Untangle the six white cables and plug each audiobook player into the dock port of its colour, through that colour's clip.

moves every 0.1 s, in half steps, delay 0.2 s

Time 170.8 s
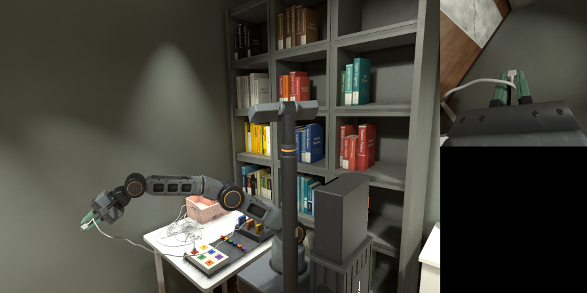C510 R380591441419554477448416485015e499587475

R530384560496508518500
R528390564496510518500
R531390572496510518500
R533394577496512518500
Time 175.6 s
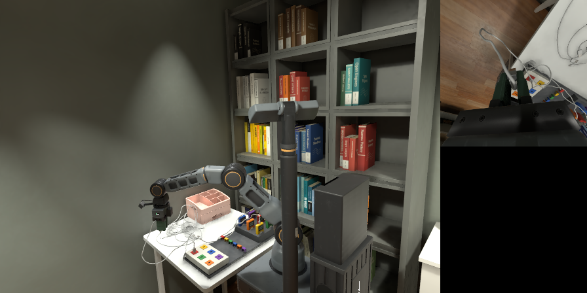C510 R424641518495600503517498599015e507577501

R613552537505560509500
R614544540505560509500
R612538539502558510500
R590538533501542507500
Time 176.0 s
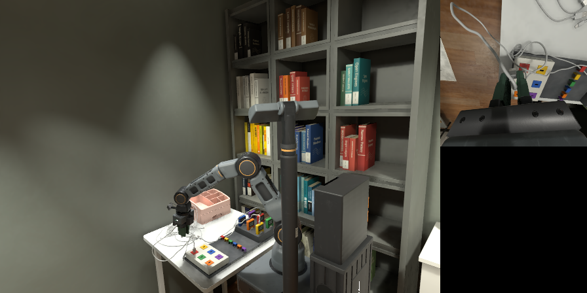C510 R447653526491599508557498582015e522566501

R567542522501524503500
R544544514
R534542512
R521528507
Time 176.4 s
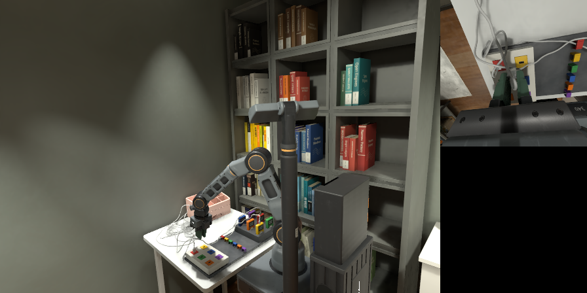C510 R464661532489599512576501565015e533561501

hold
R500500500
R500500500
hold
hold
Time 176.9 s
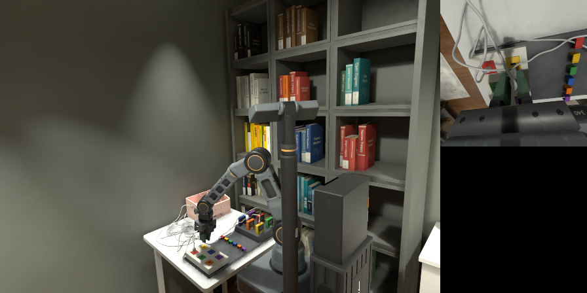C510 R467666533489599512576500565015e533562503

R500508500493500506500
R499514502485500513500
R499518502480498515500
R499516502483498514500
R499516502489500510500
